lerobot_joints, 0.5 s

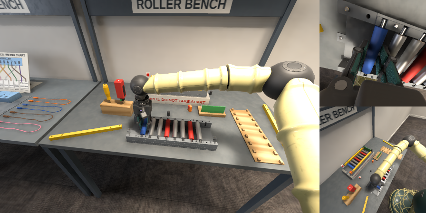R joints 106 7 80 103 105 79 -95, 584 221 52, -1 0 -100, 14 -99 0, 30. Torso joints 531. Base. Camera 134 21 543, 77 20 -61, 25 -97 0
{"j1.pos": 106.3, "j2.pos": 7.3, "j3.pos": 79.7, "j4.pos": 102.6, "j5.pos": 104.8, "j6.pos": 78.9, "j7.pos": -95.4, "grip.pos": 27, "t1.pos": 530.6, "forward.pos": 0.0, "left.pos": 0.0, "turn_left.pos": 0.0}

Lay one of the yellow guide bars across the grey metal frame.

{"j1.pos": 108.0, "j2.pos": 9.1, "j3.pos": 81.1, "j4.pos": 103.0, "j5.pos": 106.8, "j6.pos": 80.7, "j7.pos": -96.8, "grip.pos": 27, "t1.pos": 530.6, "forward.pos": 0.0, "left.pos": 0.0, "turn_left.pos": 0.0}
